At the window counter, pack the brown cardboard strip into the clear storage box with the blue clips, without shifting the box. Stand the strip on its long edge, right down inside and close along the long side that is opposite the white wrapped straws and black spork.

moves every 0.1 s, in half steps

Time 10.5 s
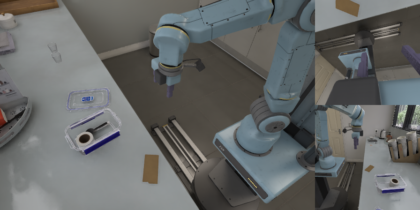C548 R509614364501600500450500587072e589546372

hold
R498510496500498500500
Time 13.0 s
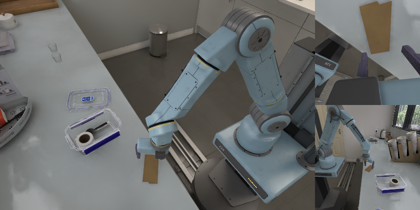C548 R504671340500600500400500504072e553560365

R500526496
R500534498
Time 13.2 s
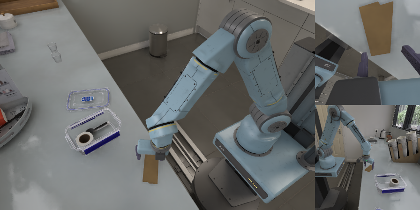C548 R504674339500600500400500504072e551561364

R502534500
R502528500
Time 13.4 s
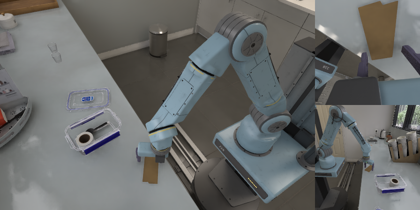C548 R504678339500600500400500504072e549563364

R500520500
hold
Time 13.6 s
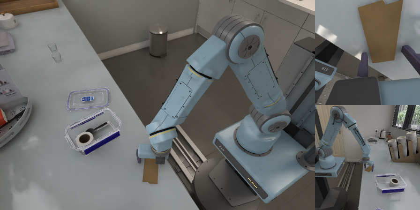C548 R504680339500600500400500504072e548564363

hold
R500504500500500500476
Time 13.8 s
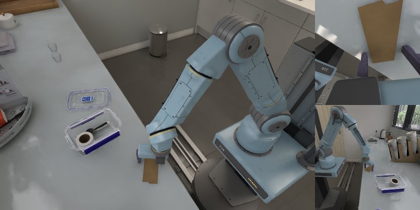C548 R504680339500600500400500504072e548564363

R500502500
hold
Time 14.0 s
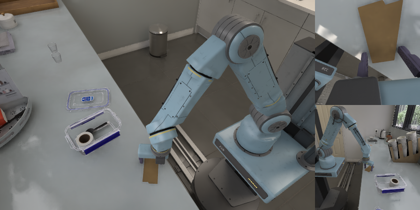C548 R504680339500600500400500504058e548564363

hold
hold
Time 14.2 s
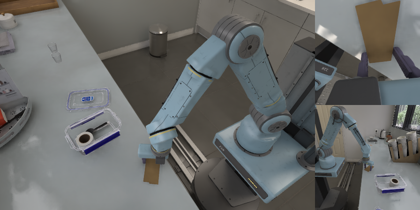C548 R504680339500600500400500504053e548564363

R498500502
R497490510500498500492
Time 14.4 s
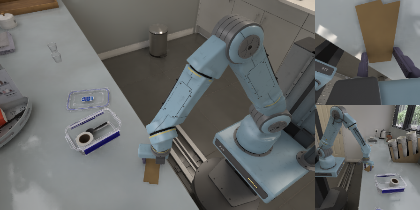C548 R504680339500600500400500504053e548564363

R494476521500496500500
R489470545500486500500
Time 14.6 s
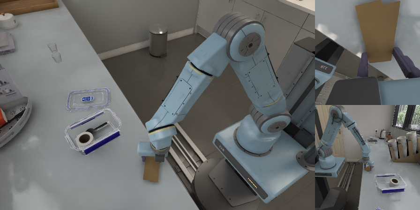C548 R503677341500600500400500503053e549562365

R483474567500474500500
R480482580500468500500
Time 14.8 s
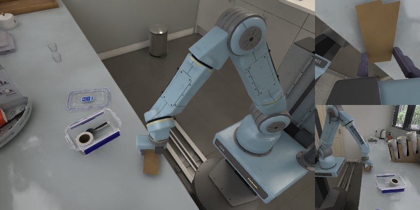C548 R501674349500600500400500493053e551561371

R478488584500466500500
R477496586500466500500
